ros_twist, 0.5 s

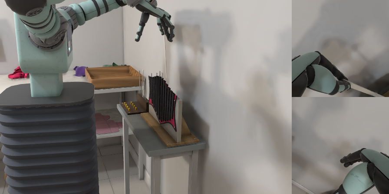R 359 -336 483, 0 0 -100, 100 0 0, 81, tips 13 -10 103, 18 89 104, 3 90 105. L 475 62 465, 9 4 -100, -97 -24 -9, 0, tips 13 -32 105, 14 -42 105, 5 -37 56. Base. Camera 201 -1249 581, 14 95 -29, 99 -15 0

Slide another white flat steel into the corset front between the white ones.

right_twist: {linear: {x: 0.000, y: 0.000, z: 0.000}, angular: {x: 0.00, y: 0.00, z: 0.00}}
right_gripper: {position: 0.081}
right_thumb: {thumb_x: 0.000, thumb_y: 0.000, thumb_z: 0.000}
right_index: {index_x: 0.000, index_y: 0.000, index_z: 0.000}
right_middle: {middle_x: 0.000, middle_y: 0.000, middle_z: 0.000}
left_twist: {linear: {x: -0.021, y: -0.001, z: -0.020}, angular: {x: 0.00, y: 0.00, z: 0.00}}
left_gripper: {position: 0.000}
left_thumb: {thumb_x: 0.000, thumb_y: 0.000, thumb_z: 0.000}
left_index: {index_x: 0.000, index_y: 0.000, index_z: 0.000}
left_middle: {middle_x: 0.000, middle_y: 0.000, middle_z: 0.000}
cmd_vel: {linear: {x: 0.000, y: 0.000}, angular: {z: 0.000}}
